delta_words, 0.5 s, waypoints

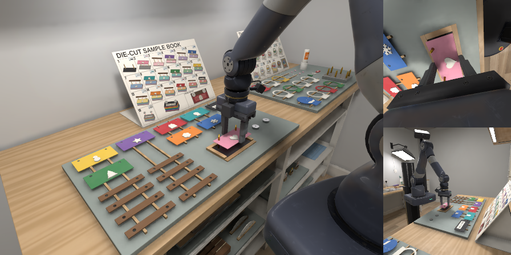R 121 370 598, 0 100 0, 68 0 -73, 57. Base. Camera 428, -1 50 87, 100 2 0

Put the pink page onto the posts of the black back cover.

R down 21 open 10 B500500500
